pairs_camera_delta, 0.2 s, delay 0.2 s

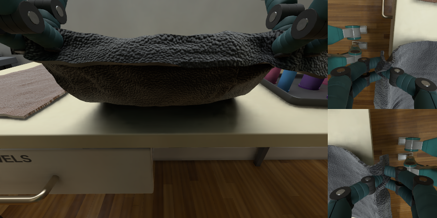R 103 -58 112, 1 87 50, 1 50 -87, 0, tips 0 -7 143, 12 8 145, -12 8 145. L -95 -58 108, 1 87 49, 0 -49 87, 0, tips 0 6 140, 12 -7 144, -12 -7 143. Base. Head 0 30. Camera 928, 0 -87 -50

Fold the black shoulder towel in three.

R: position x=+0 y=-10 z=+23 thumb thumb_x=+0 thumb_y=+34 thumb_z=-27 index index_x=+0 index_y=-30 index_z=-18 middle middle_x=+0 middle_y=-30 middle_z=-18 | L: position x=+0 y=-10 z=+23 thumb thumb_x=+0 thumb_y=-30 thumb_z=-22 index index_x=+0 index_y=+26 index_z=-15 middle middle_x=+0 middle_y=+25 middle_z=-15 | base forward=+0 left=+0 turn_left=+0.0 | head pan=+0.1 tilt=-0.1
